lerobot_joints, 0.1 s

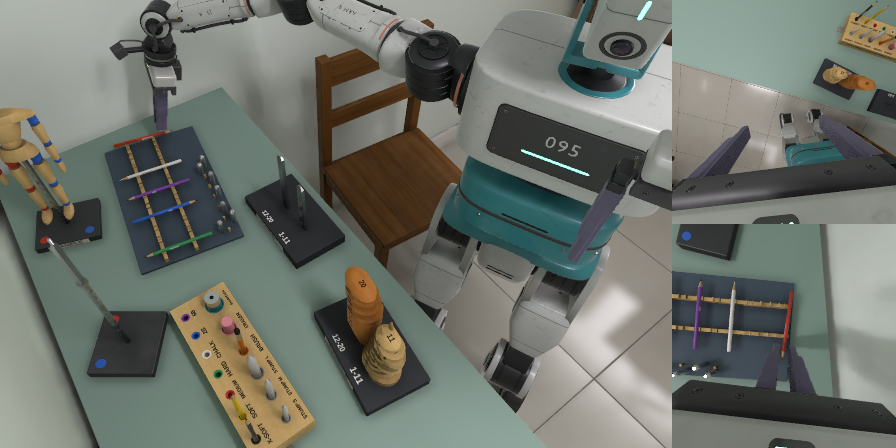R joints 74 104 -98 46 -64 63 -27, 171 -851 60, 20 -15 -97, -60 -80 0, 16. L joints 152 29 -111 93 143 -100 59, 349 129 417, 0 0 -100, 0 -100 0, 128. Torso joints 358. Base. Camera 761 -12 884, -52 -31 -80, -51 86 0
{"right_j1.pos": 74.0, "right_j2.pos": 104.5, "right_j3.pos": -98.0, "right_j4.pos": 46.2, "right_j5.pos": -63.7, "right_j6.pos": 62.8, "right_j7.pos": -26.6, "right_grip.pos": 13, "left_j1.pos": 152.1, "left_j2.pos": 28.5, "left_j3.pos": -111.5, "left_j4.pos": 93.2, "left_j5.pos": 143.2, "left_j6.pos": -100.2, "left_j7.pos": 58.9, "left_grip.pos": 100, "t1.pos": 357.6, "forward.pos": 0.0, "left.pos": 0.0, "turn_left.pos": 0.0}

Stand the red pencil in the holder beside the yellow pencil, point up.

{"right_j1.pos": 74.6, "right_j2.pos": 103.6, "right_j3.pos": -101.6, "right_j4.pos": 45.4, "right_j5.pos": -61.1, "right_j6.pos": 60.9, "right_j7.pos": -27.6, "right_grip.pos": 13, "left_j1.pos": 152.1, "left_j2.pos": 28.5, "left_j3.pos": -111.5, "left_j4.pos": 93.1, "left_j5.pos": 143.2, "left_j6.pos": -100.2, "left_j7.pos": 58.9, "left_grip.pos": 100, "t1.pos": 357.6, "forward.pos": 0.0, "left.pos": 0.0, "turn_left.pos": 0.0}
